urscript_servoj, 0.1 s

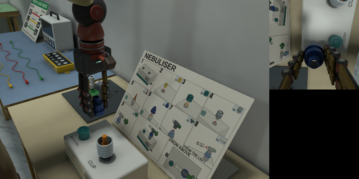R joints -1 -2 38 111 1 34 -97, 452 10 167, 0 1 -100, -99 -11 0, 48. Torso joints 252. Camera 198 -529 550, 52 70 -49, 81 -59 1
servoj([-0.0111, -0.0430, 0.6578, 1.9345, 0.0255, 0.5910, -1.6897])
rq_move(162)
set_torso([0.252])

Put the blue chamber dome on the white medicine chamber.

servoj([0.1093, -0.1090, 0.6324, 1.9801, -0.0016, 0.6433, -2.1015])
rq_move(180)
